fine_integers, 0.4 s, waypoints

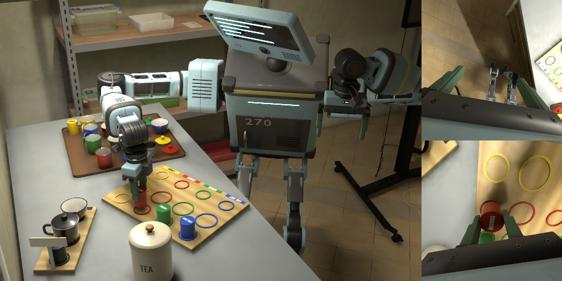R 475 -390 840, -1 0 -100, -99 15 1, 43. L 392 203 1057, 0 0 -100, 0 -100 0, 110. Base. Camera 1619 42 1654, -87 -16 -46, -17 98 0
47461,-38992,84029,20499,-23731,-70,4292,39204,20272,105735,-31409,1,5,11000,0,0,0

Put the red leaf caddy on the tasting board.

48008,-38349,83929,20489,-23801,-13,3303,39170,20262,105753,-31415,0,1,11000,-1,8,-4
